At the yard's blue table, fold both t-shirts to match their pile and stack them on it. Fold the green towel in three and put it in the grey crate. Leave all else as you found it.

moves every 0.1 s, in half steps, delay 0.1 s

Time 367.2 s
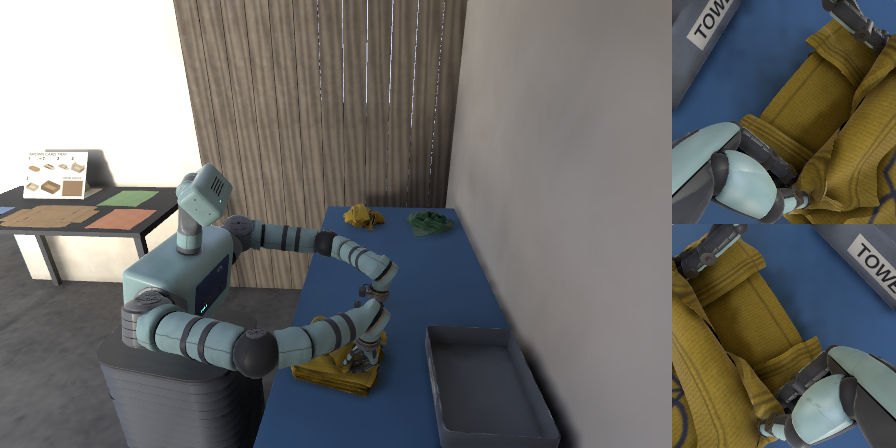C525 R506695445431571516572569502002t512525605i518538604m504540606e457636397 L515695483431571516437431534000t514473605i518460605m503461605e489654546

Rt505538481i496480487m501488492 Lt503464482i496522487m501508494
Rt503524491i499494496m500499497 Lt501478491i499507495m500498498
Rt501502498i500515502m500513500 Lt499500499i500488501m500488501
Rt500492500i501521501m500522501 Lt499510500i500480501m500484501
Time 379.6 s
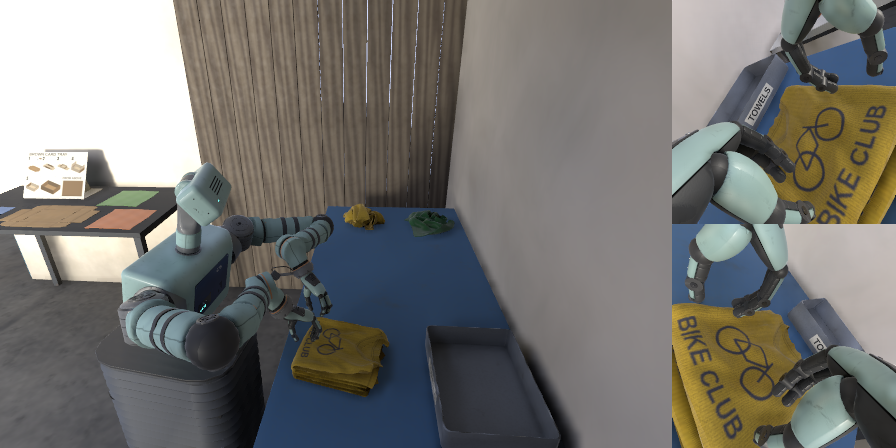C525 R475680457500600500599500516030t512518604i518560606m504561606e443616382 L482680486500600500418500557030t513482605i518440605m504440605e483651571

L500498500500500500500
hold
R498498501
hold
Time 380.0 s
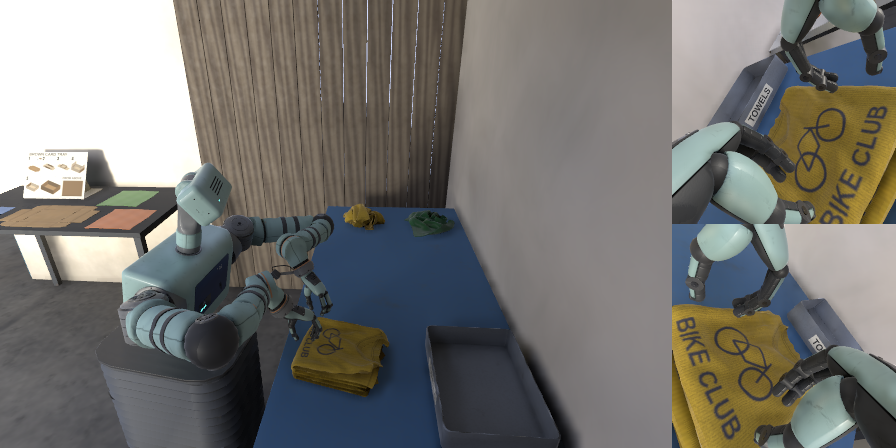C525 R475680457500600500599500516030t512518604i518560606m504561606e442615382 L482680486500600500418500558030t513482605i518440605m504440605e484650570

hold
R500498500
hold
hold
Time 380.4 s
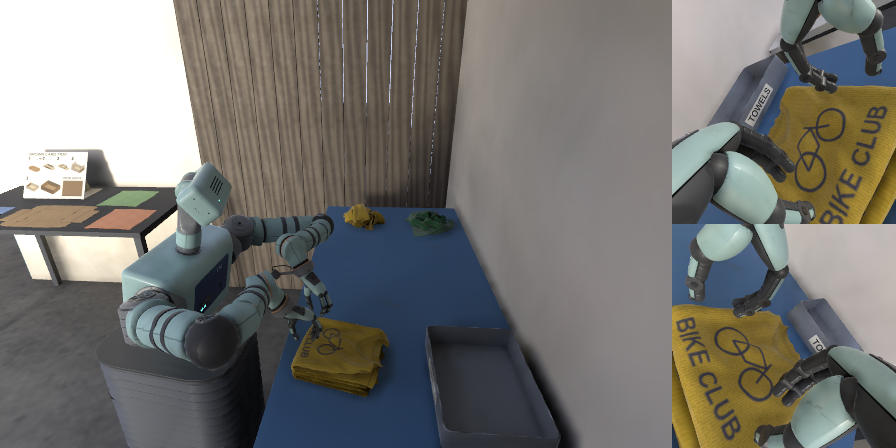C525 R475680457500600500599500516030t512518604i518560606m504561606e443616382 L482680486500600500418500558030t513482605i518440605m504440605e484650570

hold
B500502500
B500507501
L498496501 B500515502
